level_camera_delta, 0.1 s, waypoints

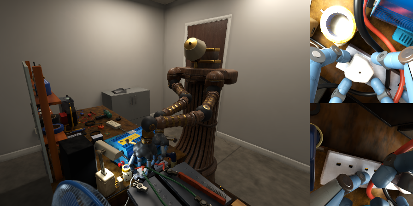R 22 625 821, -4 89 -45, -96 -16 -23, 6, tips 0 8 173, 34 0 132, 0 34 132, -34 0 132. L -68 609 747, -14 99 3, -45 -9 89, 58, tips 0 37 178, 40 0 179, 0 -40 179, -40 0 179. Camera 663, 0 28 96, 100 0 0

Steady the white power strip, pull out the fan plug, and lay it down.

R496515501502500499517t500482510i500500500m500500500r500500500 L502510500498502498493t500499501i495500500m500505500r505500500
